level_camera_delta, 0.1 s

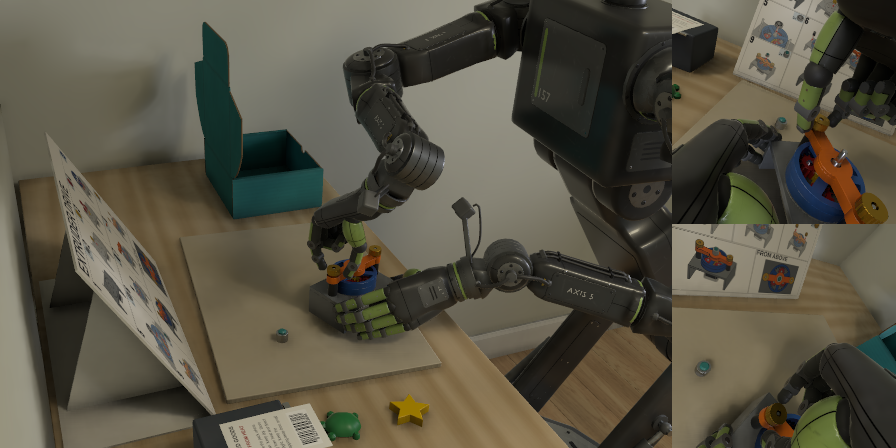R 28 622 1015, 0 100 0, -88 0 47, 16, tips 16 25 124, 16 69 125, 6 43 73, -10 40 65, -21 38 58. L 82 681 1024, -62 53 57, 68 0 74, 96, tips 15 15 121, 23 -112 121, 6 -111 125, -11 -104 122, -28 -104 103. Base. Camera 1529, 2 48 88, 100 -5 0

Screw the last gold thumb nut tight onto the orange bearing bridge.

R500500500500496500501t500500500i500500500m500500501r500500501l500500501 L500501500500500499500t498489502i498515505m500515502r500501500 B500500500
